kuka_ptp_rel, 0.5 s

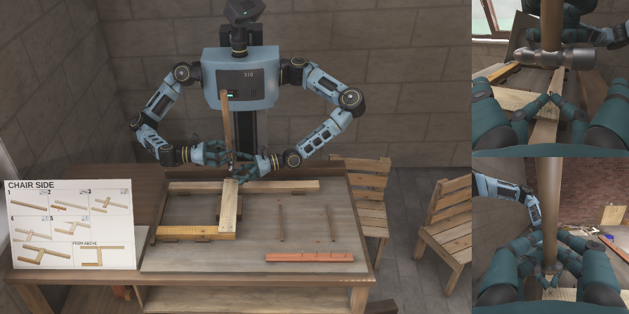R joints 32 44 -38 102 137 -57 12, 448 -33 202, -5 100 1, 100 5 0, 16, tips 19 -17 130, 19 16 130, -19 16 131, -19 -17 131. L joints 82 49 -118 109 -135 -27 -67, 445 -14 111, 21 -97 -10, -98 -21 1, 112, tips 19 91 117, 19 -91 117, -19 -9 131, -19 8 131. Torso joints 643. Base. Camera 1602 116 1083, -79 -8 -61, -6 100 -6

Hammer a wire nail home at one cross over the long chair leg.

R: PTP_REL {A1 -0.18, A2 -1.25, A3 -0.90, A4 -0.38, A5 -1.01, A6 0.75, A7 -0.44}
R: GRIP(1.4)
R: SET_index({index_x -1.0, index_y 0.0, index_z 0.0})
R: SET_ring({ring_x -1.0, ring_y 0.0, ring_z 0.0})
L: PTP_REL {A1 0.08, A2 -0.78, A3 -0.53, A4 -0.63, A5 -0.38, A6 1.22, A7 0.05}
